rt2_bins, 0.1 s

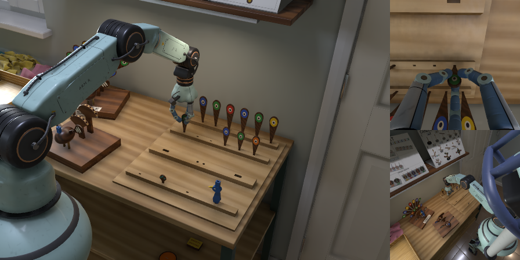R 656 -58 85, -2 0 -100, 49 87 -1, 14, tips 0 -15 147, 13 7 147, -14 8 147. Base. Camera -496 -694 919, 74 38 -56, 47 -88 3

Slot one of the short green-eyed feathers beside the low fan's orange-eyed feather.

0 128 128 126 128 128 128 247 128 129 128 127 127 128 129 127 128 128 128 128
